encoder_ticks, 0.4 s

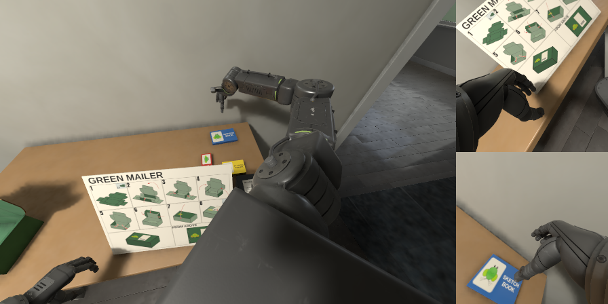R joints 40 87 -46 81 66 -48 48, 499 -622 204, 13 7 -99, 74 -67 5, 78, tips 12 -6 104, 18 85 105, 4 84 105, -10 83 102, -23 82 89. L joints 37 54 -56 107 89 -53 -37, 431 137 76, -7 -13 -99, -29 95 -11, 36, tips 13 -15 104, 18 -63 105, 4 -63 105, -11 -64 102, -23 -66 92. Torso joints 742. Base. Head -57 49. Camera 95 -67 629, 35 -55 -75, -84 -54 0
2509,3037,1520,2973,2800,1498,2591,78,12,-6,104,18,85,105,4,84,105,-10,83,102,-23,82,89,2467,2662,1407,3268,3058,1450,1626,36,13,-15,104,18,-63,105,4,-63,105,-11,-64,102,-23,-66,92,742,0,0,2048,1396,2603

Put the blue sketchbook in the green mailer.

2399,2993,1451,2934,2704,1658,2721,81,12,-31,90,18,109,91,4,108,93,-10,109,89,-25,105,70,2467,2662,1407,3268,3058,1450,1626,36,13,-14,104,17,-63,105,4,-63,105,-11,-63,102,-23,-66,92,742,0,0,2048,1397,2603
